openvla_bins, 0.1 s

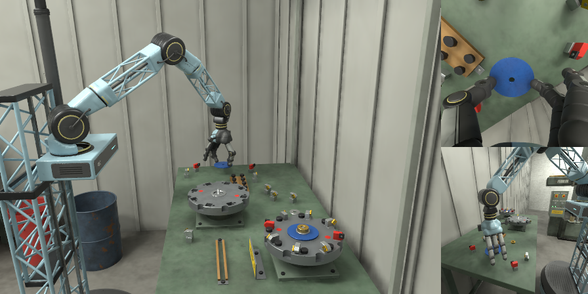R 11 71 1962, 4 96 29, -73 -17 66, 70, tips 0 -50 176, 30 101 173, 0 43 178, -30 103 172. Base. Camera 1595, -3 -95 -31

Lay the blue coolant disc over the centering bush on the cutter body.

127 123 106 127 125 127 93 128 128 128 128 126 129 128 128 128 128 128 128 128 128 128
